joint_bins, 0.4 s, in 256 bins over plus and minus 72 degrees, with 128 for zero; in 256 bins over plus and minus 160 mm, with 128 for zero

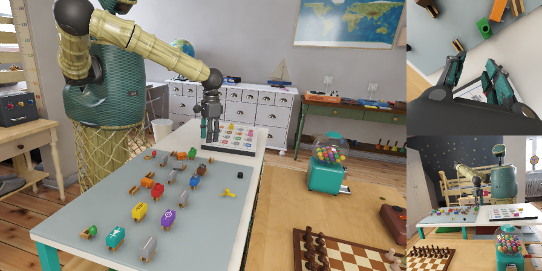R joints 117 23 56 99 -67 -65 0, 746 -15 102, 1 1 -100, -90 44 -1, 44. Torso joints 524. Base. Camera 1306 -755 441, -59 73 -34, 77 64 5

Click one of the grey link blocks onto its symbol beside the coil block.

134 143 119 135 126 129 146 100 128 128 128 128
